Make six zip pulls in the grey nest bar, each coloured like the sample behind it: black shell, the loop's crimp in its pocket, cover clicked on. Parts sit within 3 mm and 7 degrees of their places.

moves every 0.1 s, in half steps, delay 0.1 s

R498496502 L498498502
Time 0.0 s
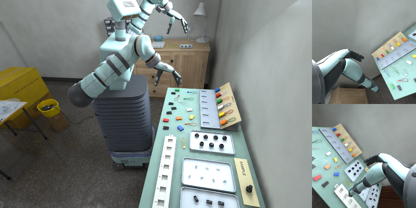C538 R511591402500600500600500498080t513490603i518589604m503590605e429579371 L529559489500600500400500502081t513510603i518411604m503410605e497520564

L496498503498500500500
L496502501495500505500
L494510499489498514500e512510508
L489518498480496524500e518516517
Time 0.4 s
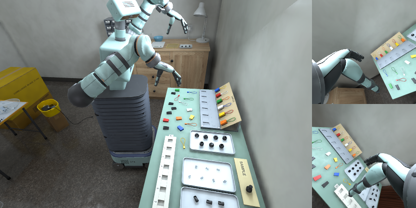C538 R511591402500600500600500498080t513490603i518589604m503590605e429579371 L529560488496600498400497502081t513510603i518411604m503410605e498521565

L483522497474494532500e525524526
L479522496465490541500e531532533
L474518493457486553500e534538540
L472510491451480562500e536546548
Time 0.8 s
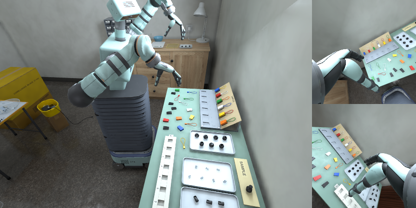C538 R511591402500600500600500498080t513490603i518589604m503590605e429579371 L525565486471592474405470500081t513510603i518411604m503410605e503526570

L472498493447474571500e535556556
L477484496443466582500e534566561
L486464503439458595500e529572568
L505446513439452604500e520576573
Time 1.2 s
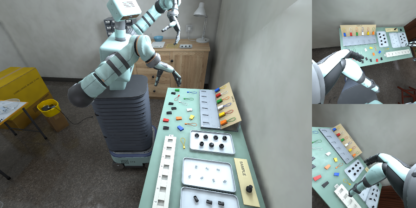C538 R511591402500600500600500498080t513490603i518589604m503590605e429579371 L518563483441545434437423504081t513510603i518411604m503410605e510537582

L528434527440448613500e512580575
L555430544442444623500e503584577
L586432567446440631500e491584579
L615450590447440637500e479582579
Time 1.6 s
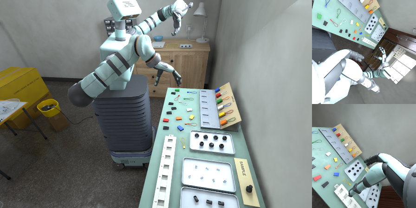C538 R511591402500600500600500498080t513490603i518589604m503590605e429579371 L528546489472466410511406533081t513510603i518411604m503410605e512553599

L634476613446438641500e464572578
L644512633446436643500
L641550652448436644500
L625588663448438642500
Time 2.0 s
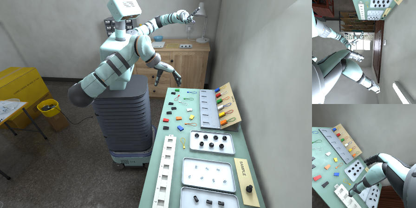C538 R511591402500600500600500498080t513490603i518589604m503590605e429580371 L561544515563454438556472578081t513510603i518411604m503410605e504569616

L595620665449438638500
L561642659452436631500
L525652648456436622500
L489652634461438615500e435502533
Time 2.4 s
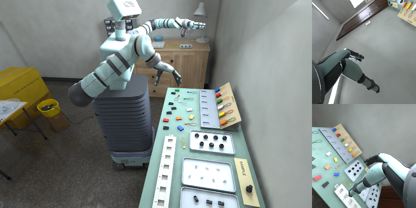C538 R511591402500600500600500498080t513490603i518589604m503590605e429580371 L581574551595528484503541591081t513510603i518411604m503410605e490576629

L460644618466442606500e440496526
L438630600470446596500e447488518
L426610580478448586500e458486512
L423588564484454574500e463484509
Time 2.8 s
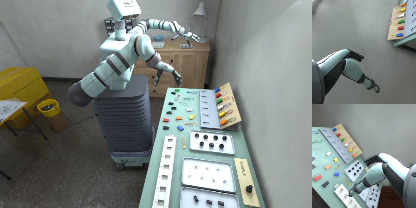C538 R511591402500600500600500498080t513490603i518589604m503590605e429579371 L570607576551586501435538566081t513510603i518411604m503410605e476575635

L424570551487460562500e469486506
L432552538491468551500e476490505
L444536527493476540500
L461520518497484527500
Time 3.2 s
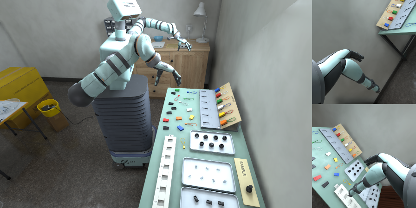C538 R511591402500600500600500498080t513490603i518589604m503590605e429580371 L554622586510599501410509542081t513510603i518411604m503410605e468572636

L477510508499490515500
L491502504499496506500
L496498501
hold
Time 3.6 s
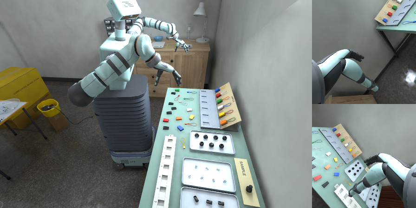C538 R511591402500600500600500498080t513490603i518589604m503590605e429579371 L549624588500600500407500536081t513510603i518411604m503410605e467570636

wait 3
L498496500
L496494501
hold
hold
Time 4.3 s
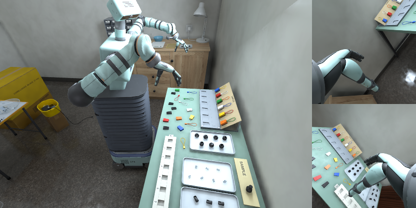C538 R511591402500600500600500498080t513490603i518589604m503590605e429579371 L549624588500600500407500536081t513510603i518411604m503410605e466570636

R498500502 L498498500
R511514506500496500500t500506501i500494501m500494500
R525530513500492500500t500511501i500489501m500488500
R541546521500488500500t500511501i500487501m500488500
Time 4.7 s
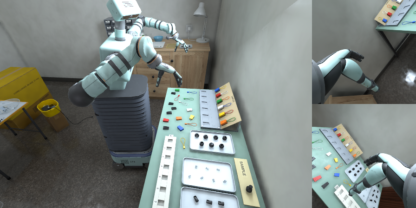C538 R513594403499600500600501500080t513493604i518585605m503586605e429579371 L549624588500600500407500536081t513510603i518411604m503410605e466570636

R552558525500484498500t500512500i500489500m500488500
R556564528500482498500t500511500i500490500m500489500
R558566527500482498500t500512500i500494500m500496500
R560566527502482498500t500501500i500500499m500499500
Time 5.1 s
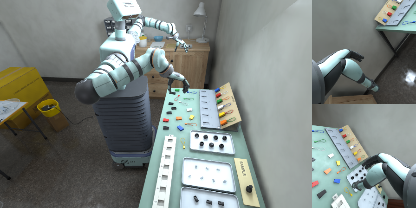C538 R525607409499600500599501512050t513508605i518570606m503571605e437576370 L549624588500600500407500536081t513510603i518411604m503410605e466570636

R558566527502482498500t500502500i500498500m500498500
R554562526500484498500t501518497i500487499m500492499
R550558525500486498500t500501500i500498500m500498500
R543548520502488498500m500499500
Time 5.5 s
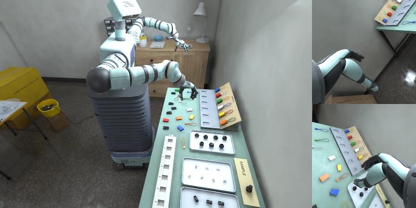C538 R537622414499600499597501525034t513518604i518563605m503567605e450566373 L549624588500600500407500536081t513510603i518411604m503410605e466570636

R534538516502490498500m500502500
R523526512500492498500
R516516509500494498500
R507506505
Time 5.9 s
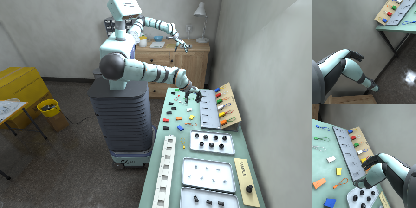C538 R545631418500600500595500532044t513511605i518568605m503568605e462557379 L549624588500600500407500536081t513510603i518411604m503410605e466569636

hold
hold
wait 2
R498496498
R496494499
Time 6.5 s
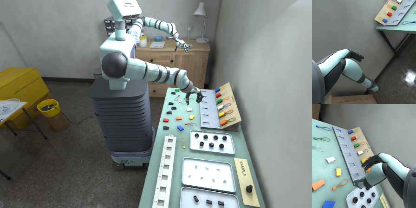C538 R545631418500600500595500532044t513511605i518568605m503568605e464556380 L549624588500600500407500536081t513510603i518411604m503410605e466569636

hold
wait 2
Rt500499500i500501500
Rt500495500i499506501m500491497
Rt500488501i497513501m500478486
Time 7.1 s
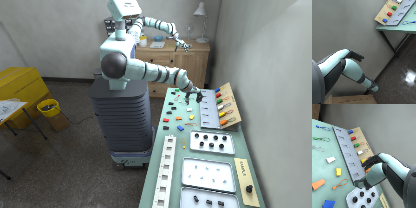C538 R545631418500600500595500532045t513510605i518568605m503568605e463556380 L549624588500600500407500536081t513510603i518411604m503410605e466569636

Rt500483499i496517499m501472470
Rt500484498i496514498m502480466
Rm501490476
hold
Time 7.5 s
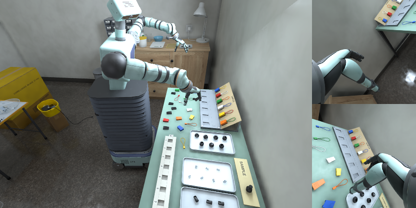C538 R545631418500600500595500532057t512492604i513587605m505538572e463556380 L549624588500600500407500536081t513510603i518411604m503410605e466569636

Rm500498494
Ri500501500m500500496
hold
R498496498
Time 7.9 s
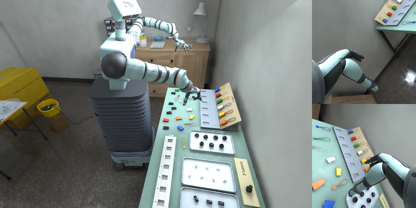C538 R545631418500600500595500532060t512490603i513589604m505536563e463556380 L549624588500600500407500536081t513510603i518411604m503410605e466569636

R497494494500502500500
R498490488498504498500
R497486482
R493482477496504499500e485498497
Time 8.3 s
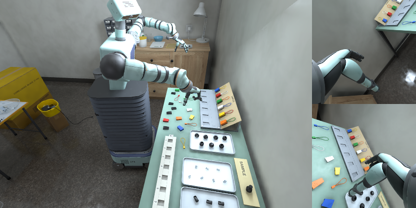C538 R545630416501600499595500531060t512490603i513588604m505537563e462557379 L549624588500600500407500536081t513510603i518411604m503410605e466569636

R493480473495506497500e483496497
R495480473497508496500e480500494
R493480473498508498500e482504493
R492484477498506498500e484508493
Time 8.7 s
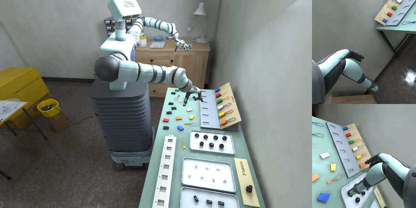C538 R544626410502600497597499526060t512490603i513588604m505537563e458558377 L549624588500600500407500536081t513510603i518411604m503410605e466569636

R493486485500504498500e487514494
R494490491502504500500e492516491
R496492499504502501500e497518493
R498494509504498501500e502520489
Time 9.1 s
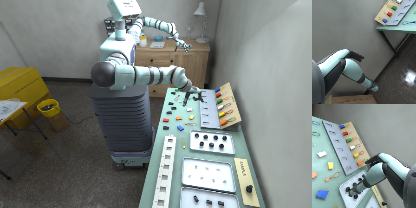C538 R544624407503600497597498523060t512490603i513588604m505537563e454562375 L549624588500600500407500536081t513510603i518411604m503410605e466569636

R499494516502496502500e509522492
R501494524502494502500e515526493
R501498526502494502500e517524495
R503496526500494502500e520520496
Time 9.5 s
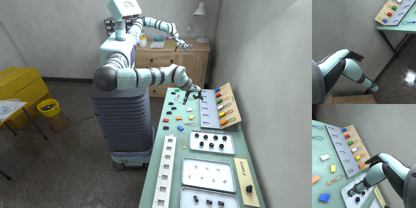C538 R544624411502600500597499526060t512490603i513588604m505537563e455566373 L549624588500600500407500536081t513510603i518411604m503410605e466569636

R503494526500492502500e522518498
R503494524500492502500e518512499
R501496516e514508499
R500496512500496500500e510504500
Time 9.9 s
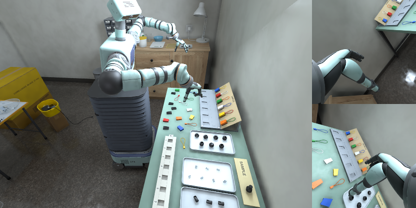C538 R545624417500600500595500531060t512490603i513588604m505537563e459569373 L549624588500600500407500536081t513510603i518411604m503410605e466569636

Re508506500
hold
hold
hold
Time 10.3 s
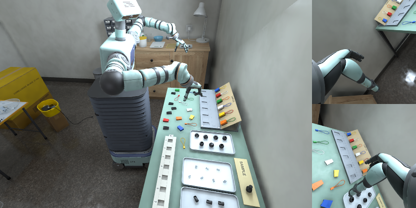C538 R545623418500600500595500532060t512490603i513588604m505537563e460569373 L549624588500600500407500536081t513510603i518411604m503410605e466569636

B499500499
B495502492
B486505478
B477508462
B469510449
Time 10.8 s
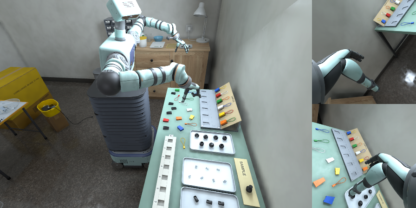C538 R541624415499600500596501529060t512490603i513588604m505537563e453569373 L550624585499600500408500539081t513510603i518411604m503410605e467569636

B463513439
B459515433
B458515432
B460514435
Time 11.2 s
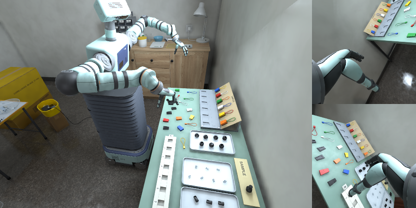C538 R506623403500600500599500512060t512490603i513588604m505537563e414569378 L545623568500600500416500555081t513510603i518411604m503410605e475569634

B464513440
B471511451
B479508464
B488504480
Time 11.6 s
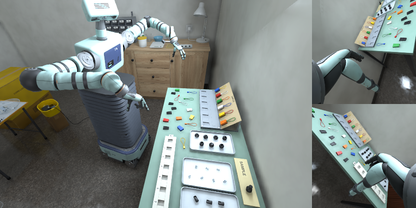C538 R471623398500600500600500494060t512490603i513588604m505537563e376570389 L539623553500600500428500569081t513510603i518411604m503410605e482570630

hold
hold
hold
hold
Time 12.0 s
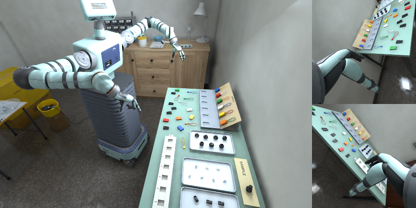C538 R465624397500600500600500490060t512490603i513588604m505537563e369570392 L539624550500600500430500572081t513510603i518411604m503410605e484570629

hold
hold
hold
hold
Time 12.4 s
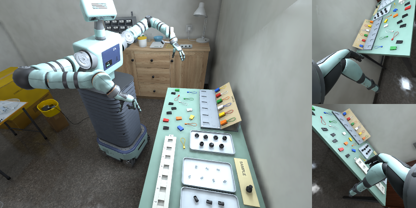C538 R465623397500600500600500490060t512490603i513588604m505537563e369569392 L538624551500600500430500571081t513510603i518411604m503410605e483569629

hold
hold
R514496518500508500500t500504501i500495501
R534498538500518500500t500509500i500490497
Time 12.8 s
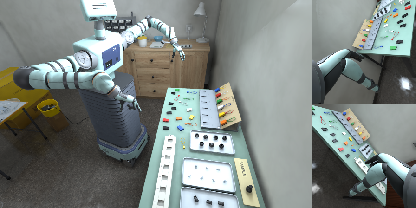C538 R465624397500600500600500490060t512490603i513588604m505537563e369569392 L539624550500600500430500571081t513510603i518411604m503410605e483569629

R553498555500528500500t500511496i500488492
R565498565500536498500t500513489i500490488
R573496569500538498500t500512487i500491488
R573496573500538498500t501511491i501490494
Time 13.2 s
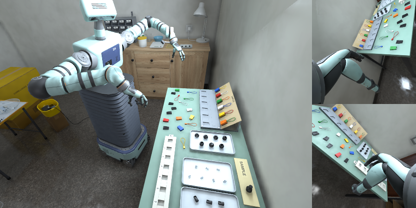C538 R476624408500600500596500471040t513503600i513573598m505537563e384581387 L539624550500600500430500571081t513510603i518411604m503410605e483570629

R571496574500538498500t501511495i501490497
R571496574498540498500t500506499i500498499
R571500574498540498500t500511497i501489496m500500498
R569508572500538498500t500502499i500498500m500500499
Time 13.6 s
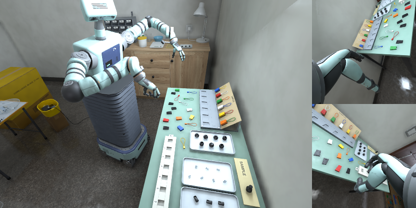C538 R493624424500600499583500444022t514515591i514563591m505537563e414587391 L539624550500600500430500571081t513510603i518411604m503410605e483569629

R566522567500538498500i500499501
R560538560500538498500t500498500i500499501
R541562543500538498500t501509498i502489496m500500498
R521584526500540498500t500500501i500501500m500500501
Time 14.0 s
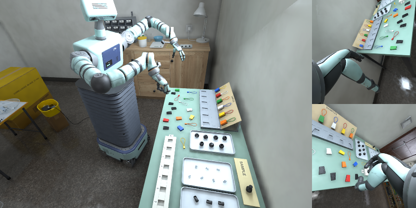C538 R508629439500600498564499423017t513518590i514559591m505537562e439587405 L539624551500600500430500571081t513510603i518411604m503410605e483569629

R508594509500538498500
R500592500500534498500
R496578499502530498500t500498500
R496562499500524498500
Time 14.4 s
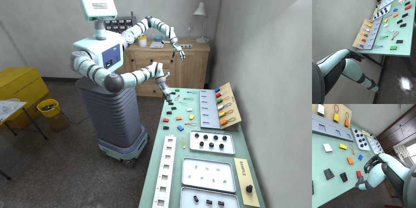C538 R512649442500600497539497408016t514519591i514560591m505537562e447595415 L539624551500600500430500571081t513510603i518411604m503410605e483569629

R496544499500516498500
R496528501500512498500
R498512500
hold
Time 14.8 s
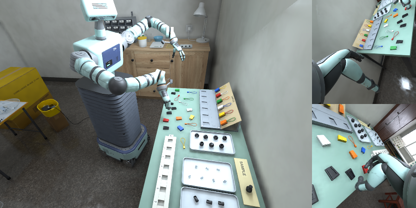C538 R511660442501600497526497403017t514519590i514560591m505537563e449601419 L539624551500600500430500571081t513510603i518411604m503410605e483569629

R496496499
R496496499
hold
hold
